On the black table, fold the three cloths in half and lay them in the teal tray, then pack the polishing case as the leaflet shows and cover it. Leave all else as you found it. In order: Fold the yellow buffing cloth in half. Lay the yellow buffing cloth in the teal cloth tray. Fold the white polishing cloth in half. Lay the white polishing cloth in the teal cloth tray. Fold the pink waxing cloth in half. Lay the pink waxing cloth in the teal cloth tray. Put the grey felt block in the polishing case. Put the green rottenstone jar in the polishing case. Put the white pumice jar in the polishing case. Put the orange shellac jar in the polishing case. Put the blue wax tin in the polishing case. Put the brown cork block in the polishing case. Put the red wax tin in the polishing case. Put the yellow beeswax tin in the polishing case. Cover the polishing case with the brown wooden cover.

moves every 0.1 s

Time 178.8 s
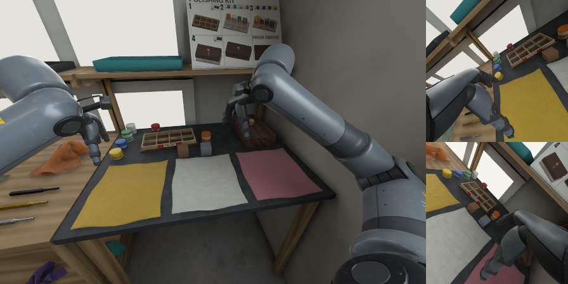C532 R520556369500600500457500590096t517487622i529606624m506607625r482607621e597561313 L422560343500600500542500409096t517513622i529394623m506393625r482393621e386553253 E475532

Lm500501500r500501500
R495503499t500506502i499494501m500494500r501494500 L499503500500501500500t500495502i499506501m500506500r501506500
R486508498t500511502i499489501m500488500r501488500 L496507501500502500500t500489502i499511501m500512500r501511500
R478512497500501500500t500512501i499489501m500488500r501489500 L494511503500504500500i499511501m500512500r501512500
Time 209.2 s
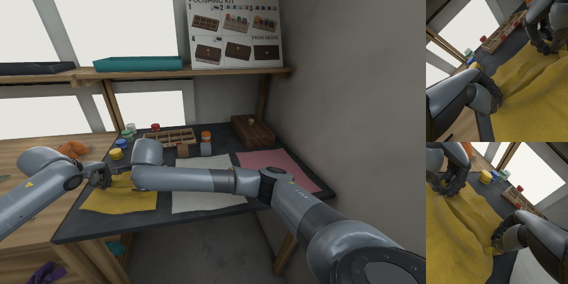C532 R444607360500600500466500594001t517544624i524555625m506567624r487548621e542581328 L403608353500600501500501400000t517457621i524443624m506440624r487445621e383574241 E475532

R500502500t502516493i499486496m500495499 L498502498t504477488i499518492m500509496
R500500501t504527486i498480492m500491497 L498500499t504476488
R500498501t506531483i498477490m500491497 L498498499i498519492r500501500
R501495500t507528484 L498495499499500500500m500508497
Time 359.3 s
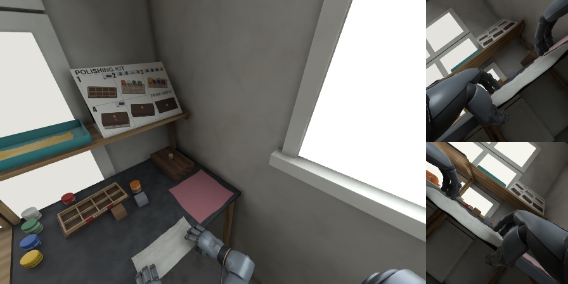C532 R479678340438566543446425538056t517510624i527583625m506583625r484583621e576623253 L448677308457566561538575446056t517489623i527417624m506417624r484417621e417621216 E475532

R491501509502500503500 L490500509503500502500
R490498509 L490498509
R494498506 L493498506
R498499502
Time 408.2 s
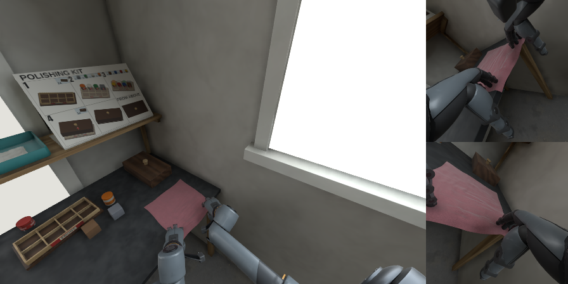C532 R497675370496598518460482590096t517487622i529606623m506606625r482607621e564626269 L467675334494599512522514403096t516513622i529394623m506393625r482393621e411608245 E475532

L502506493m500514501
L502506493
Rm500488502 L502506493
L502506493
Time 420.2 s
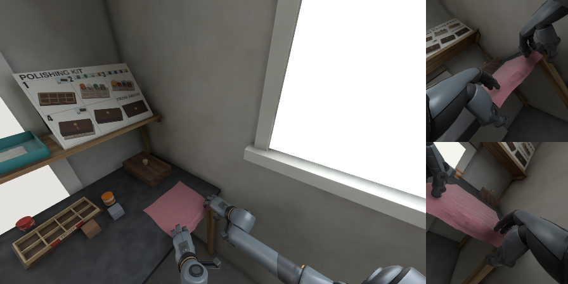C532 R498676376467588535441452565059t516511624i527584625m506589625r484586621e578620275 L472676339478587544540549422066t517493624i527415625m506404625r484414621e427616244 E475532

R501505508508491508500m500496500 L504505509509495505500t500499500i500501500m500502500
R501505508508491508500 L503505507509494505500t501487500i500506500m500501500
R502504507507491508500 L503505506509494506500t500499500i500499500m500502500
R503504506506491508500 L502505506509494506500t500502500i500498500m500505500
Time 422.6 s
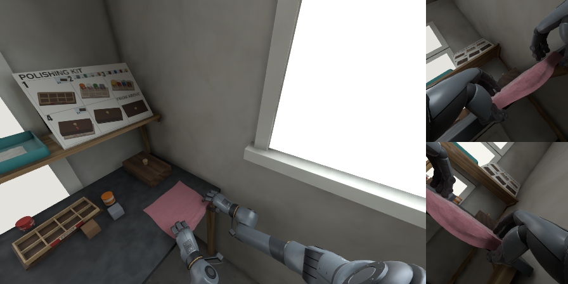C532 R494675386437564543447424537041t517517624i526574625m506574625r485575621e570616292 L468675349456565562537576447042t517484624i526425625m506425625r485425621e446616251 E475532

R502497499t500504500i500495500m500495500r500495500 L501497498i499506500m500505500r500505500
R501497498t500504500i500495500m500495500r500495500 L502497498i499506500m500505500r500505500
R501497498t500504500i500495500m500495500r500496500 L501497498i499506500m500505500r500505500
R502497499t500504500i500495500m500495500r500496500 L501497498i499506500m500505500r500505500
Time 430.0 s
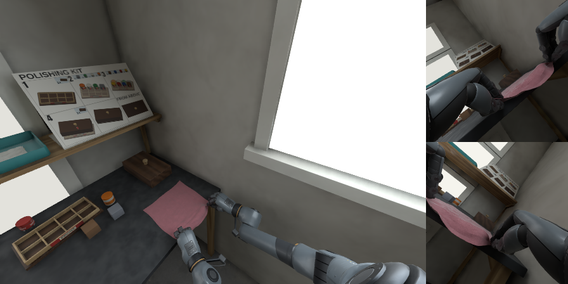C532 R496672384437564543447424537000t516543623i524550625m506548625r487548621e576615289 L470672346456565562537576447000t517465624i524449625m506452625r487453621e443617250 E475532

R501492499 L501493499499499499500
R501492499499500499500 L501492499
R500492499499500499500 L501492499499500499500
R500493499499500499500 L501493500499500499500
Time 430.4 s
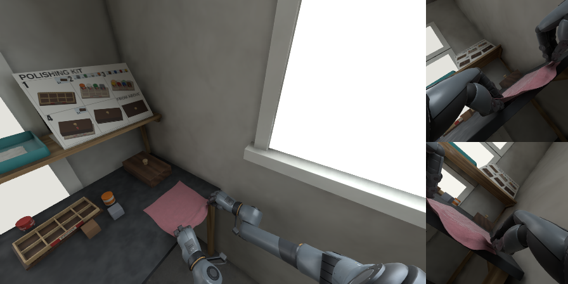C532 R497669383438566543446425538000t516543623i524550625m506548625r487548621e579615288 L470669345456566561538575446000t517465624i524449625m506452625r487453621e441616250 E475532

L500496500
Rt501501500i500500499m500502499r500504500
Rt501499500i500501500m500503500
Ri500501500
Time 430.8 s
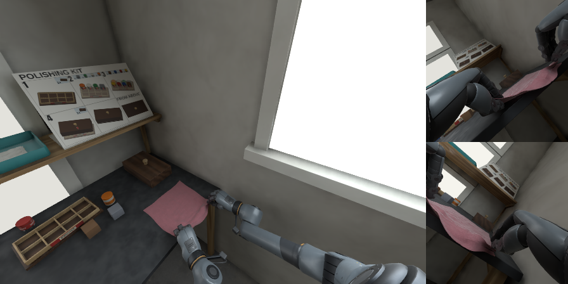C532 R497668383439566543446425538000t516542624i524552625m506551625r487550621e580614287 L470668345457566561539575446000t517465624i524449625m506452625r487453621e440616249 E475532

Rt500502499i500499500
Ri500498499
Rt500503499m500499499
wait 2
R501500497t500494500i501506501m500508501r499508501
R502500495t500478502i501516502m500522503r498519501
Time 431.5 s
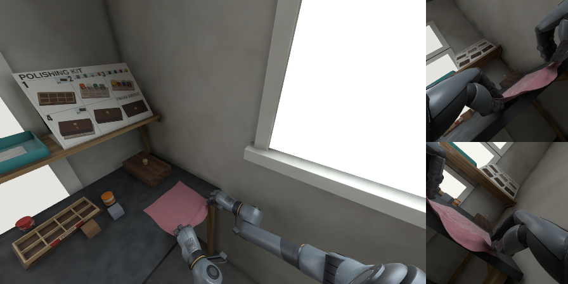C532 R497668382439566543446425538000t516539623i524556625m506556625r487556622e580614287 L471668345457566561539575446000t517465624i524449625m506452625r487453621e440616249 E475532

R502500494t500471501i503530500m500530500r497529500
R501500493500499500500t500474499i502524499r498520499
R501501492i502515498m500513498
R501501492t501494499r499506499
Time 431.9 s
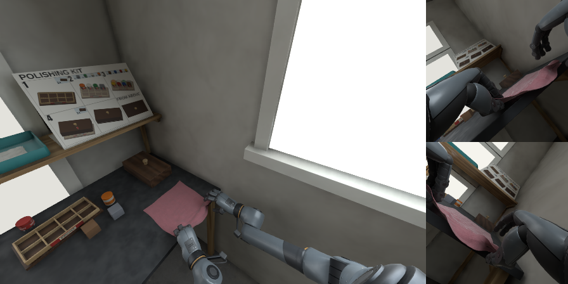C532 R498668379439567542445425538056t516510623i527583625m506583625r484580621e582614285 L471668345457566561539575446000t517465624i524449625m506452625r487453621e440616249 E475532

R500501493501500501500
R499502494r500503500
R498504494
R497505494
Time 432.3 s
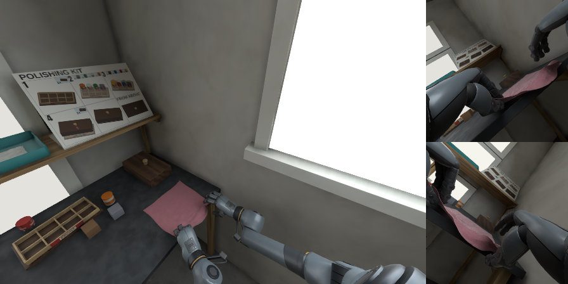C532 R497669377438566543446425537058t517509623i527584624m506584625r484584621e582615283 L471668345457566561539575446000t517465624i524449625m506452625r487453621e440616250 E475532

R497507494501500501500
R497509494
R497510495501500501500
R497509497501500502500
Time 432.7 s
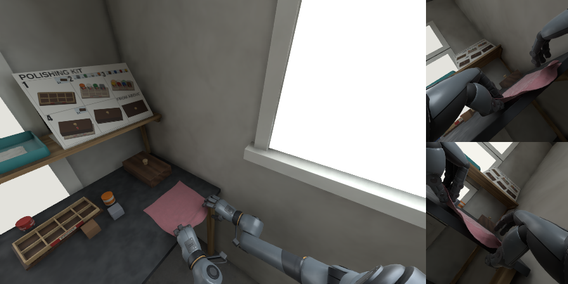C532 R496673375437564544447423536058t517509623i527584624m506584625r484584621e579617281 L471668345457566561539575446000t517465624i524449625m506452625r487453621e440616250 E475532

R496508499501500502500
R495507499501500502500
R494506500501500502500
R492505502501500501500
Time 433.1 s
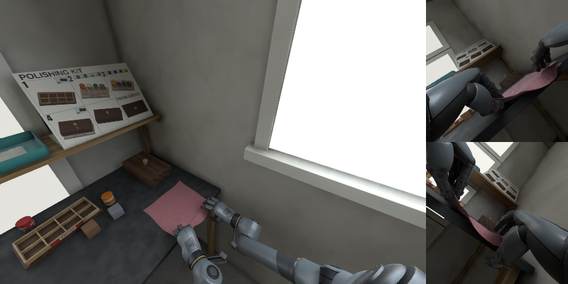C532 R494676375435561545450421535058t517509623i527584624m506584625r484584621e575619282 L471668345457566561539575446000t517465624i524449625m506452625r487453621e440616250 E475532

R491503503501500501500
R492501503
R493500503
R494500504
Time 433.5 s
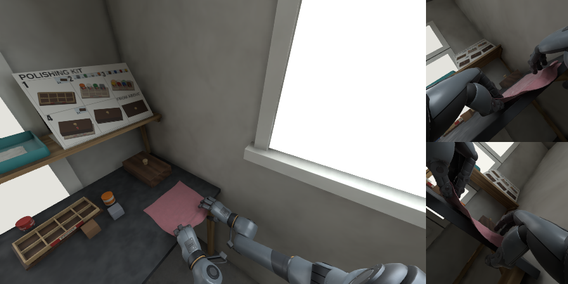C532 R490677376434560545450420534058t517509623i527584624m506584625r484584621e572619284 L471668345457566561539575446000t517465624i524449625m506452625r487453621e440616249 E475532

R495500504
R495499504
R495499504
R496499504
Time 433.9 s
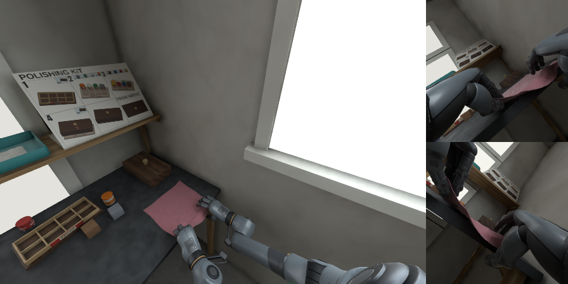C532 R488676378434560545450420534058t517509623i527584624m506584625r484584621e569619285 L471668345457566561539575446000t517465624i524449625m506452625r487453621e440616249 E475532

R498500502
hold
R500500500
hold
Rt500504500i500497500m500497500r500497500
R501499499501500501500t500506500i499495500m500495500r500495500
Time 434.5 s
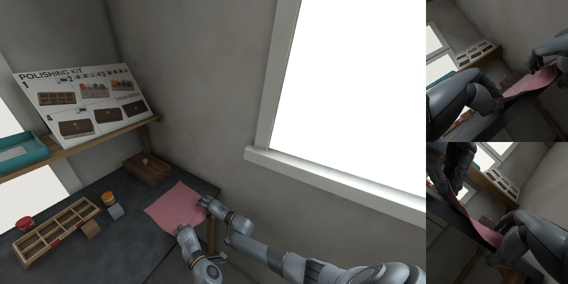C532 R488676378434561545450420534057t517510623i527583624m506584625r484583621e569619286 L471668345457566561539575446000t517465624i524449625m506452625r487453621e440616250 E475532

R502498498501500502500i499495500m500495500r500495500
R502498498t500505500i500495500m500495500r500495500
R502497499t500504500i500495500m500495500r500495500
R502497499t500504500i500495500m500495500r500495500
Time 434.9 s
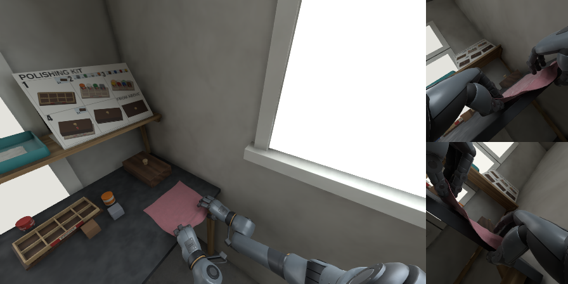C532 R488675378433559546452419534044t517517623i526577625m506577625r485577621e569620285 L471668345457566561539575446000t517465624i524449625m506452625r487453621e440616250 E475532

R501496499t500503500i500495500m500495500r500495500
R501496499t500503500i500495500m500495500r500495500
R501496499t500503500i500496500m500495500r500495500
R501497498t500504500i500496500m500495500r500495500
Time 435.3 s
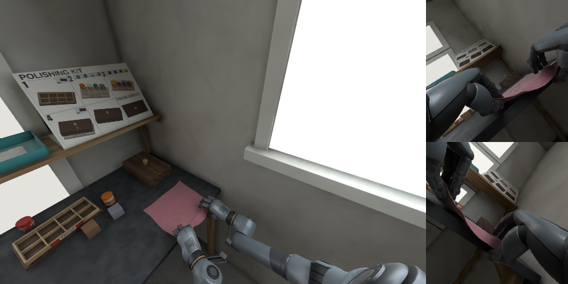C532 R489674377433559546452419534034t517520623i526571625m506570625r485570621e571619284 L471668345457566561539575446000t517465624i524449625m506452625r487453621e440616250 E475532

R502497498t500504500i500496500m500495500r500495500
R502497499t500504500i500496500m500495500r500495500
R501497499t500504500i500496500m500495500r500495500
R501497499t500504500i500496500m500495500r500495500
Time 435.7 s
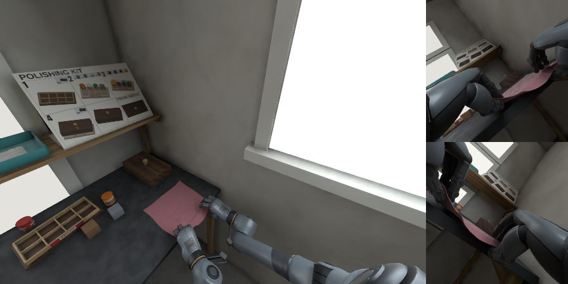C532 R490673377433559546452419534023t517525623i525566625m506564625r486564621e572619284 L471668345457566561539575446000t517465624i524449625m506452625r487453621e440616250 E475532

R502497499t500504500i500496500m500495500r500495500
R502496499t500504500i500495500m500495500r500495500
R501496499t500504500i500495500m500495500r500495500
R501497499t500504500i500495500m500495500r500495500
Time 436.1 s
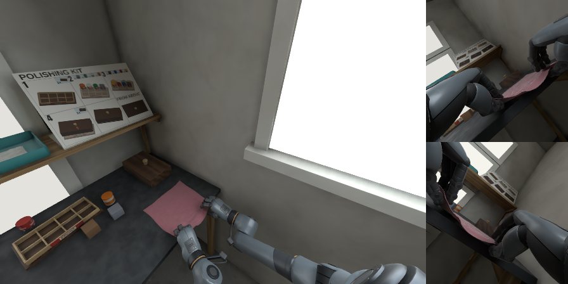C532 R490671376433559546452419534013t517530623i525560625m506558625r486558621e574619283 L471668345457566561539575446000t517465624i524449625m506452625r487453621e440616250 E475532

R502498498t500504500i500495500m500495500r500495500
Rt500504500i500495500m500495500r500495500
R502501499t500505500i500495500m500494500r500495500
R501502499t500505500i499495500m500494500r500495500
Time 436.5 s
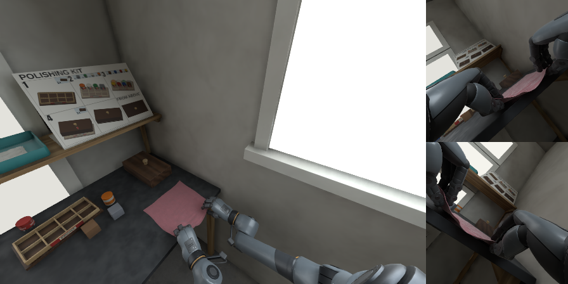C532 R491671376433559546452419534002t517535624i524554625m506551625r487552621e575619282 L471668345457566561539575446000t517465624i524449625m506452625r487453621e440616250 E475532

R501503499t500505500i499494499r500496500
Rt500505500i500494499
Rt500506500
Rt500503499i500498499m500498499
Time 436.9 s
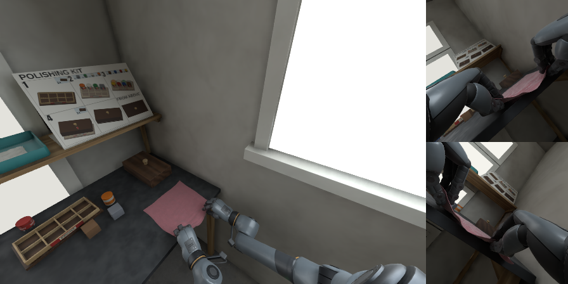C532 R491672376433559546452419534000t517537625i524552625m506549626r487548621e575619282 L471668345457566561539575446000t517465624i524449625m506452625r487453621e440616249 E475532

Rt501513495i499492497m500495497
Rt502523491i499486495m500492496
Rt503529488i499482493m500491495
Rt503529488
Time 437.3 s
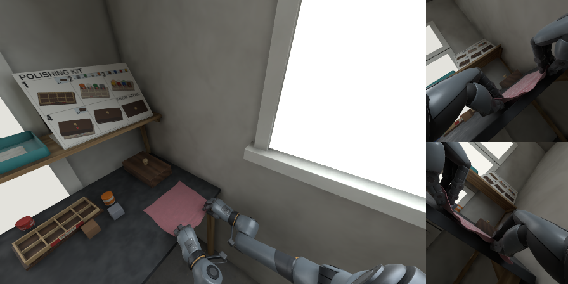C532 R491672376433559546452419534000t517538624i524550625m506548625r487548621e575619282 L471668345457566561539575446000t517465624i524449625m506452625r487453621e440616250 E475532

R500499500
R501497499500500499500
R502495499499500498500
R502493499499500497500
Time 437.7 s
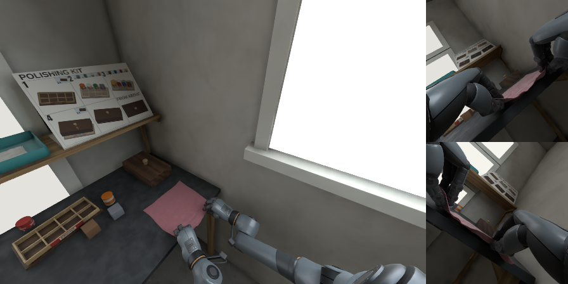C532 R492671375434560545450420534000t516539624i524550625m506548625r487548621e576619282 L471668345457566561539575446000t517465624i524449625m506452625r487453621e440616249 E475532

R502492498498500497500
R502493498498500498500
R502494499499500498500
hold
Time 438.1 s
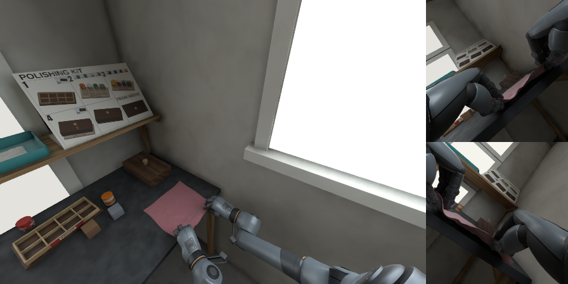C532 R493668375437564544447423536000t516539624i524550625m506548625r487548621e580617281 L471668345457566561539575446000t517465624i524449625m506452625r487453621e440616250 E475532

hold
R500500500
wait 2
R501501501
R501503502500500501500
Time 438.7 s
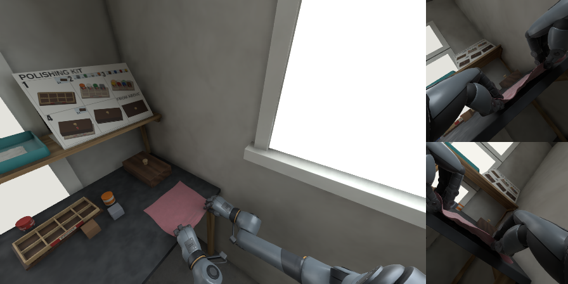C532 R493668375437564544447423536000t516539624i524550625m506548625r487548621e580617281 L471668345457566561539575446000t517465624i524449625m506452625r487453621e440616250 E475532

R501504504501500502500
R501505505501500502500
R502505505501501502500
R502505505501501502500
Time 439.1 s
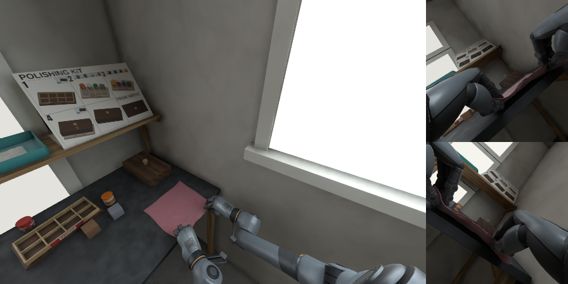C532 R493670377435561545450421535000t516539624i524550625m506548625r487548621e577618282 L471668345457566561539575446000t517465624i524449625m506452625r487453621e440616249 E475532

R502505505502500502500
R502505505502500502500
R502505505501500502500
R502504504
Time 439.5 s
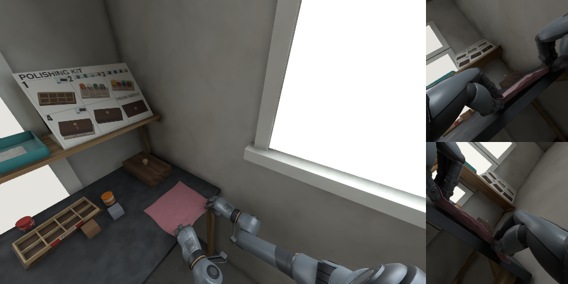C532 R494672379433558546452419533000t516539624i524550625m506548625r487548621e574618284 L471668346457566561539575446000t517464624i524449625m506452625r487453621e440616250 E475532

R502502503
hold
hold
hold
R503501504501501500500t504525490i499486494m500493496r500501500
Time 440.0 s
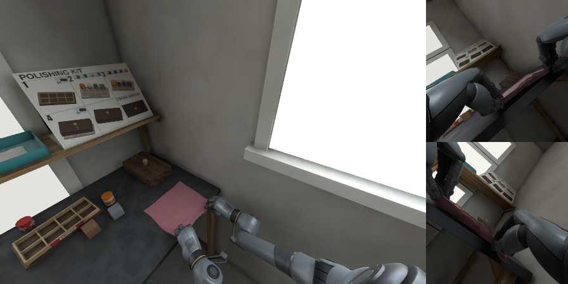C532 R494672379433558546453418533000t516539624i524550625m506548625r487548621e573618285 L471668346457566561539575446000t517464624i524449625m506452625r487453621e440616250 E475532

R503502506t502512495i500496498m500501498r499507500
R503501506t501498499i501509501m500510499r499514501
R503499507t500492500i501512500m500511499r499509500
R503498507t499491500i501512500m500512500r499508500
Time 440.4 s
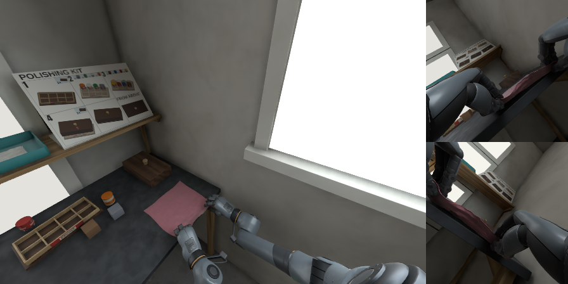C532 R494672381433557547453418533004t517537623i524558625m506557624r486559622e572618286 L471668346457566561539575446000t517464624i524449625m506452625r487453621e440616250 E475532

R502498506i501505499m500507500
R503499505t500498500i500500499m500502500
R504499505
R504500506
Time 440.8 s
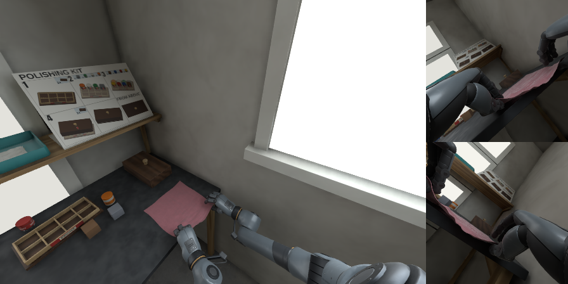C532 R496672384433558547453418533015t517531623i525563625m506563624r486562621e572617288 L471668345457566561539575446000t517464624i524449625m506452625r487453621e440616249 E475532

R503500506
R502500504
R502500503
hold
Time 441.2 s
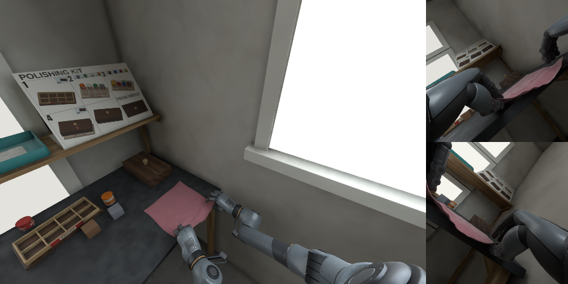C532 R497672386433557547453418533015t517531623i525562624m506562624r486563621e571617290 L471668345457566561539575446000t517464624i524449625m506452625r487453621e440616249 E475532

hold
hold
hold
R499499499t500505500i500496500m500496500r501494500
R499499498499499499500
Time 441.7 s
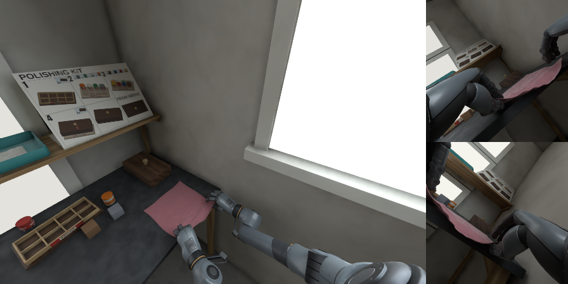C532 R497672386433558547453418533010t517534624i525561625m506560624r486559621e571617290 L471668345457566561539575446000t517464624i524449625m506452625r487453621e440616249 E475532

Rt500505500i500496500m500496500r501494500
R501500498t500504500i500495500m500496500r501494499
Rt500504500i500495500m500496500r501494500
R502500499t500504500i500495500m500496500r500494500
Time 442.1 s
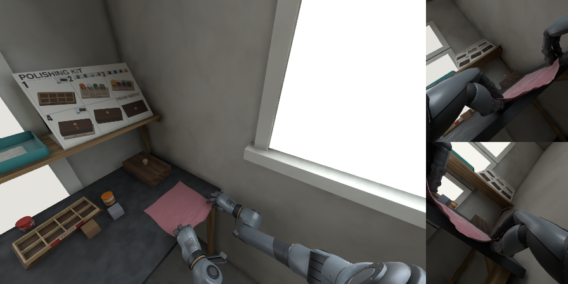C532 R497672385433558546452419533000t517539624i524555625m506555624r487552621e572616290 L471668345457566561539575446000t517464624i524449625m506452625r487453621e440616250 E475532

Rt500504500i500495500m500496500r500495500
Rt500505500i499495500m500496500
Rt500506500i499493499m500495500
Rt500507499m500495500
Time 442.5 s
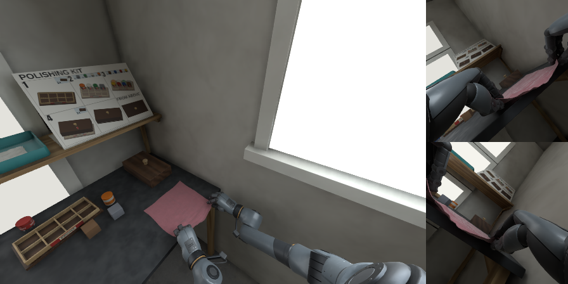C532 R497672385433558546452419533000t516539625i524553626m506551625r487548621e572616290 L471668345457566561539575446000t517464624i524449625m506452625r487453621e440616249 E475532

Rt501509497i499493498m500498499
Rt503521492i499488495m500495497
Rt504530488i499483493m500493496
Rt505532487i498481492m500492496
hold
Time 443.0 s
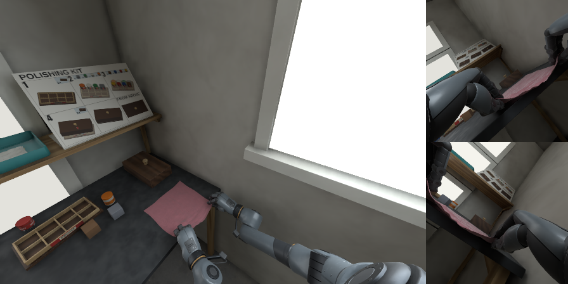C532 R497672385433558546452419533000t516542624i524552625m506551625r487548621e572616290 L471668345457566561539575446000t517464624i524449625m506452625r487453621e440616249 E475532

Rt505530487
R500497499499500499500
R500495499498500497500
R500493499497500496500
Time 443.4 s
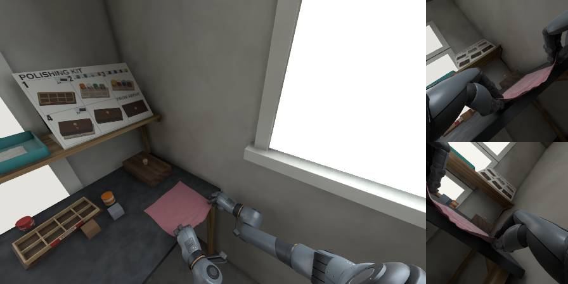C532 R497671385435561545449421535000t515542624i524552625m506551625r487548621e574616289 L471668345457566561539575446000t517464624i524449625m506452625r487453621e440616249 E475532

R500492499497500496500
R500492499497500496500
R500493499498500496500
hold
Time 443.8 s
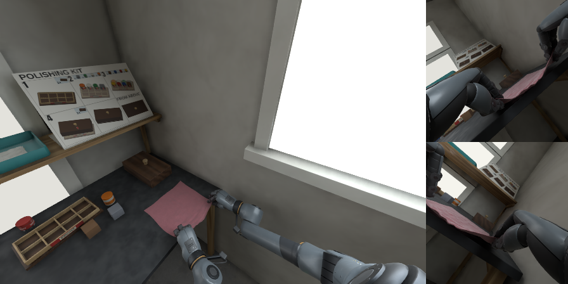C532 R497668384439566543445425537000t515542624i524552625m506551625r487548621e579614288 L471668345457566561539575446000t517464624i524449625m506452625r487453621e440616249 E475532

hold
hold
R499499500498500499500 L502499500498500499500
R499498500497501498500 L503499499497501499500
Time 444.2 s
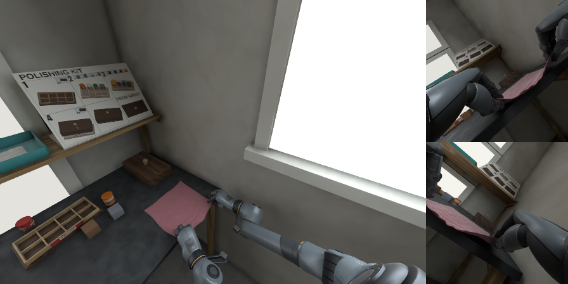C532 R497668384439568541444427539000t515542624i524552625m506551625r487548621e580614288 L471668345457568560539573445000t517464624i524449625m506452625r487453621e440616249 E475532

R500497499498501498500 L503497499497501499500
R502496499499500498500 L503495499498500498500
R502494499499500498500 L504493498498500498500e496498502
R502493498498500498500m500491495 L504493498498500499500
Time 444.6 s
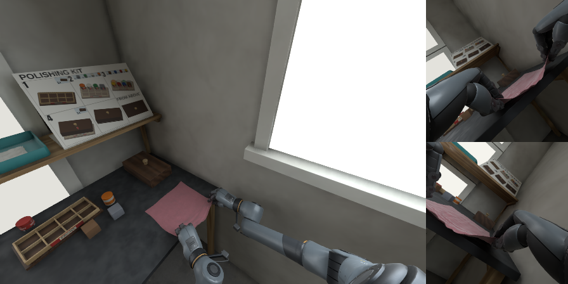C532 R498666384442571540442429541000t515542624i524552625m506551625r487548621e582613288 L473666345459571558541571442000t517464624i524449625m506452625r487453621e438616249 E475532

R503490498498500498500 L503491498498500499500
R504488498499500498500 L503488497498499499500
R504486497499500498500 L503486497498500499500
R504485496499500498500 L504486497498500498500
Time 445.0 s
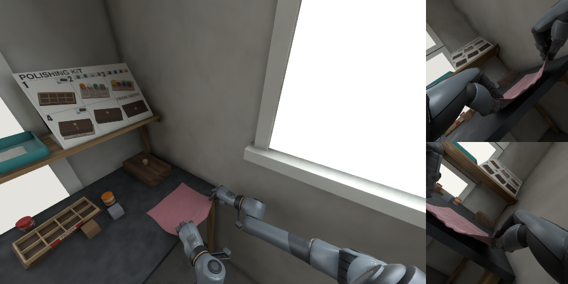C532 R500661382444573539440432542000t515542624i524552625m506551625r487548621e587610287 L474661343460573555542568440000t517464624i524449625m506452625r487453621e436616249 E475532

R504484496499500498500 L504485497
R505484496498500498500 L504484497499500499500
R506484496 L504483497498500499500
R505483496499499498500 L504483497498500499500
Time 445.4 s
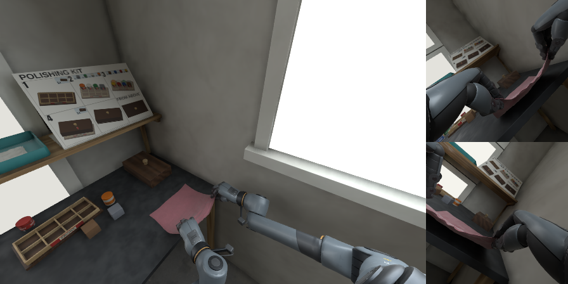C532 R502654381446575537439434544000t515542624i524552625m506551625r487548621e593606286 L476654342462576553543566438000t517464624i524449625m506452625r487453621e434616249 E475532

R505484496499499498500 L504484497498500499500e496498502
R506485496498500498500 L505485496498500498500e497498503
R506485496498500498500 L506485496498500498500
R507483495498500498500 L507483495498500499500
